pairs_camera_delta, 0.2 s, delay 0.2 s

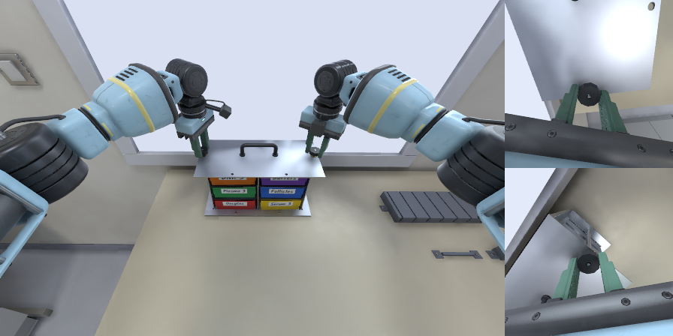R 186 -51 598, -1 73 69, 82 40 -42, 30. L -150 -55 601, -1 72 70, -36 65 -67, 31. Base. Head 0 44. Camera 594, 0 -72 -69

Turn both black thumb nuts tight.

R: position x=+5 y=-3 z=+3 rotation rx=+0.2 ry=+40.0 rz=+36.5 grip=-30 | L: position x=+4 y=+2 z=-2 rotation rx=-1.0 ry=+39.7 rz=+38.1 grip=-31 | base forward=+0 left=+0 turn_left=+0.0 | head pan=-0.1 tilt=+0.0
